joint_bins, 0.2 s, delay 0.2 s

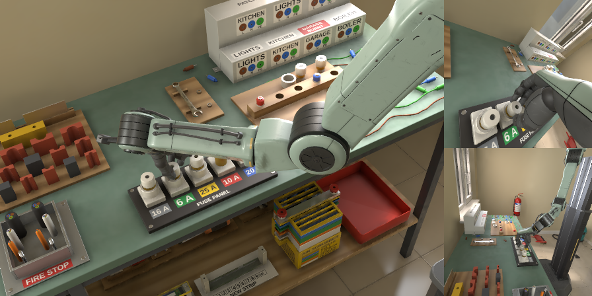R joints -48 20 69 -37 -94 96, 522 305 86, 0 0 -100, 65 -76 0, 27, tips 9 33 148, 32 79 150, 8 80 150, -13 51 68. Torso joints 832. Base. Camera -283 536 975, 64 -29 -71, -47 -88 -6

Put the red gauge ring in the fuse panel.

135 114 164 127 123 98 81 129 129 129 128 127 128 128 127 128 128 127 131 128 128 128 128
